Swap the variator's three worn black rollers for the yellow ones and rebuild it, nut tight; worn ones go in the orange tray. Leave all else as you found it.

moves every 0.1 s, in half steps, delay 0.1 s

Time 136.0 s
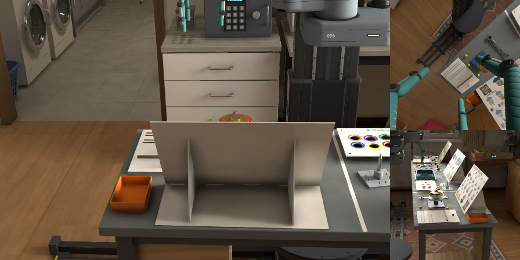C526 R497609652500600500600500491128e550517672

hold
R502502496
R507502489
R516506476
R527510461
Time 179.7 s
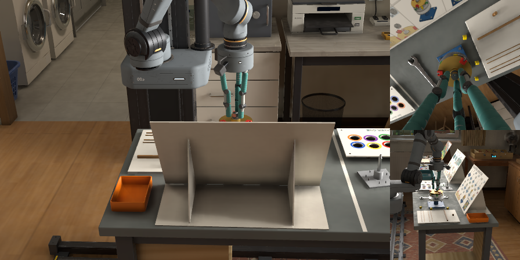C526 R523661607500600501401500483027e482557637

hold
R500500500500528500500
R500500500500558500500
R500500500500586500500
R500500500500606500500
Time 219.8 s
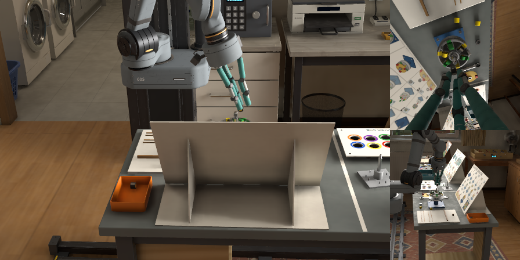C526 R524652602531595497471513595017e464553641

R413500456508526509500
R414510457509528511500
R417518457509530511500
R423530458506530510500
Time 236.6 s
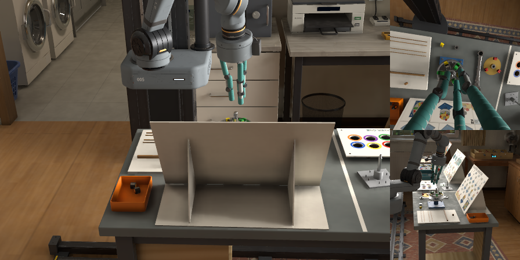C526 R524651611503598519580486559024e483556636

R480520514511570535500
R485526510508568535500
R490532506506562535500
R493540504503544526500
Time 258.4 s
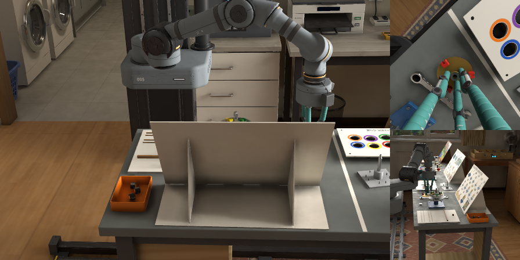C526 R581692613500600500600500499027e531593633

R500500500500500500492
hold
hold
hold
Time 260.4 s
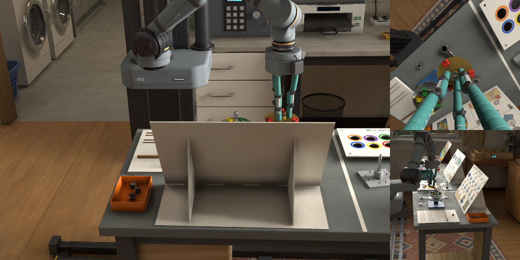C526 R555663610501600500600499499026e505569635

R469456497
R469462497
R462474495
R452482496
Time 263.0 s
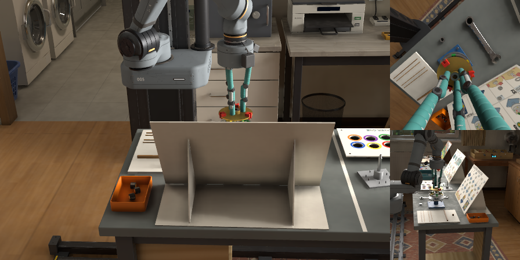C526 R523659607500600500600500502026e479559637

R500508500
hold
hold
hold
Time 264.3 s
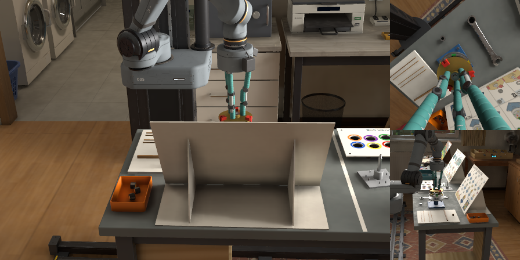C526 R523661607500600500600500507026e480559637

hold
R500500500500508500500
R500500500500514500500
R500500500500510500500
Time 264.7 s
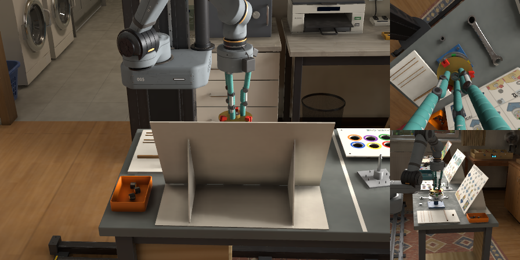C526 R523662607500600500600500502026e480559637

hold
R500502500500498500500
R500502500500494500500
R500502500500494500500
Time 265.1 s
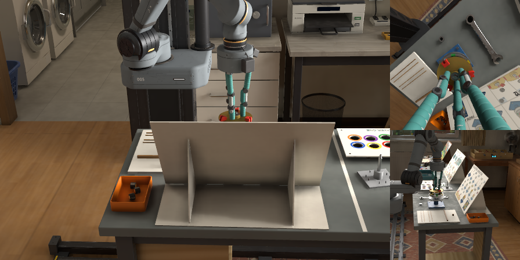C526 R523662607500600500600500503026e480559637

hold
hold
hold
hold
R500500500
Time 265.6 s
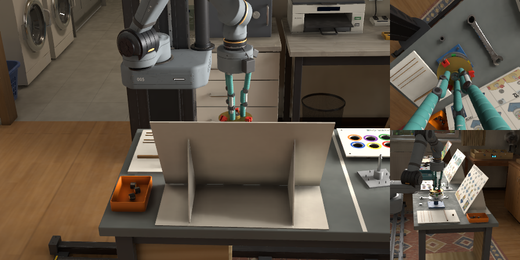C526 R523662607500600500600500504026e480559636

R500502500
R500506500
R500510500
R500510500
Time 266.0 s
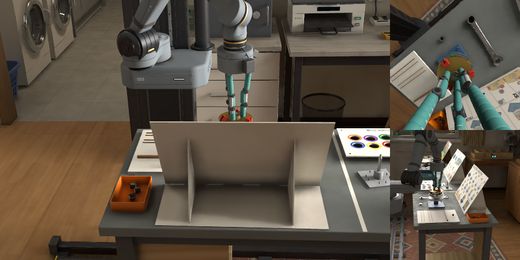C526 R523663607500600500600500504026e481560636

R500510500
R500506500
R500504500
hold
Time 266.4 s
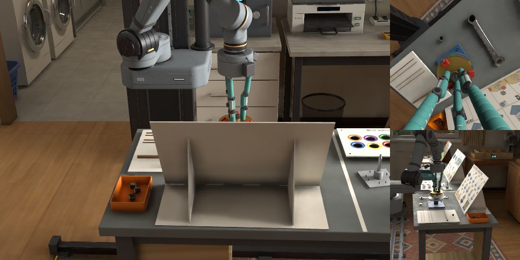C526 R523665607500600500600500504026e481560636

hold
hold
R500502500500500500510
R500502500500500500506
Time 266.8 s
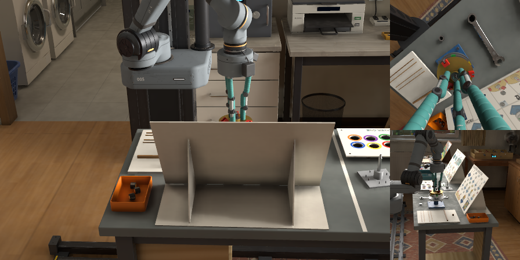C526 R523665607500600500600500504026e481560636

hold
hold
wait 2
R500494500500490500500
R500488500500480500500
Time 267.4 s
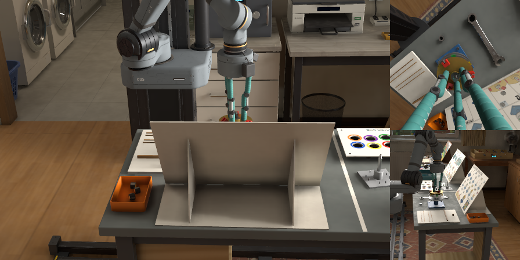C526 R523665607500600500600500505032e481560636

R500484500500478500500
R502486499500474500500
R503492500500458500500
R504498502500442500500
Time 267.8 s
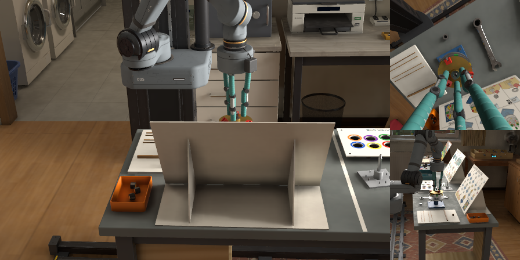C526 R523662607500600500597500525032e480559637

R503500503500428500500
R503500503498420501500
R503500500498418501500
R504500502500418500500
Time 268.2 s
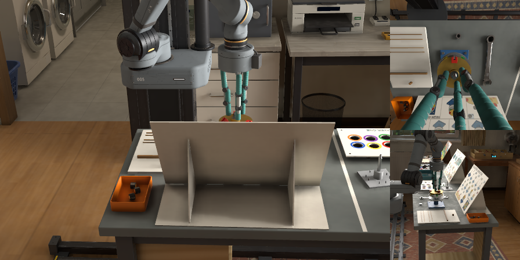C526 R524662607500600500569500573032e481560637

R501500502500424500500
R500500500500432500500
R500500500500448500500
R500500500500464500500
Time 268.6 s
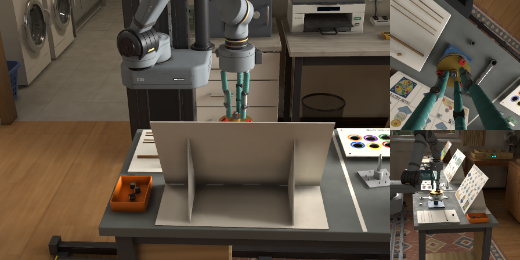C526 R524662607500600500525500597032e480560637

R500500500500480500500
hold
hold
hold
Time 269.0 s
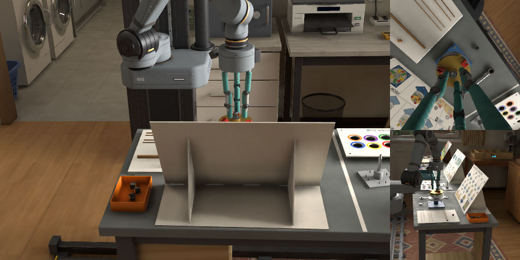C526 R524662607500600500508500600032e480560637

hold
R499502498
R496502498
R493502498
R493502498
R495500497
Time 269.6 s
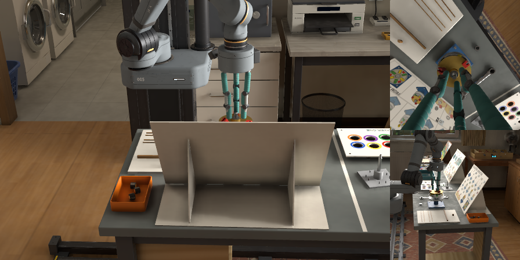C526 R523662607500600500508500600032e480560637

R492500496
R490500495
R490500495
R492500496
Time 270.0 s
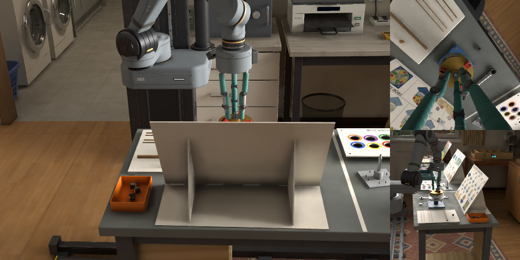C526 R522662606501600500508500600032e479559636

R493502495
R495500497
hold
hold
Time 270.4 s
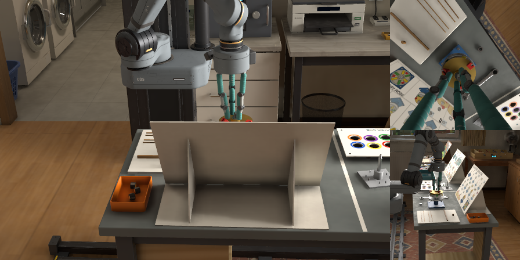C526 R520662605501600500508500600031e478559636

hold
hold
hold
R500502500
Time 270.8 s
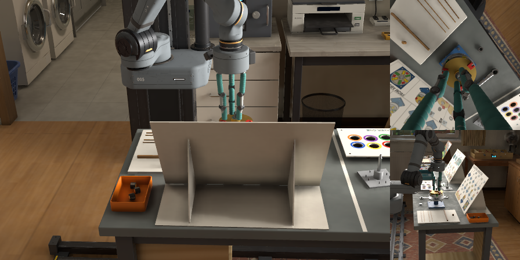C526 R520662605500600500508500600032e478559636

R496502498
R496502498
R496502498
R496502498
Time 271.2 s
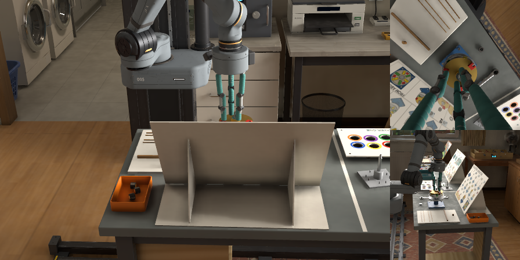C526 R520662605500600500508500600032e478559636

R496502498
R496504498
hold
R500502500
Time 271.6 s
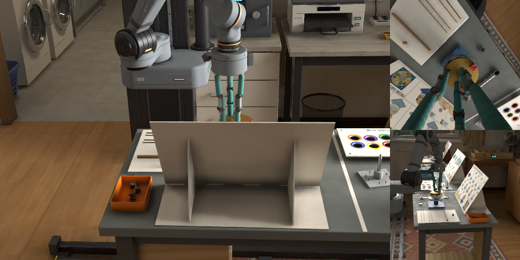C526 R519663605500600500508500600032e477559636

R500502500
hold
hold
hold
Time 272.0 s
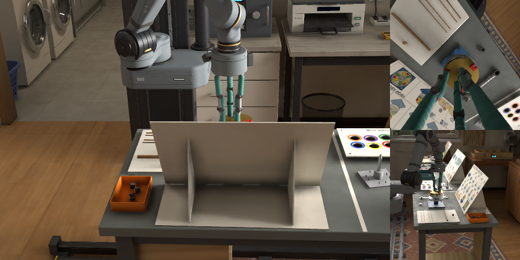C526 R519663605500600500508500600032e477559636

hold
R500492500
R500482500500500500497
R502470506
R509462516500498500500
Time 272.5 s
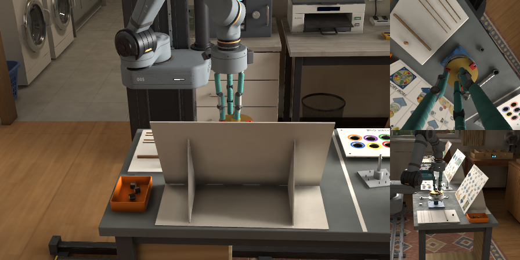C526 R519660605501600500508500600029e476558637

R520468536500494500500
R530482554501490502500
R538492570501486502500
R543500576500482500500
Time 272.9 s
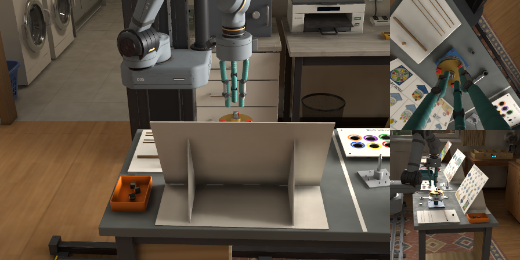C526 R525655616500600500501500600029e478556643

R541510573500480500500
R533522564501480502500
R525546545501480502500
R517566530502480499500e528524500
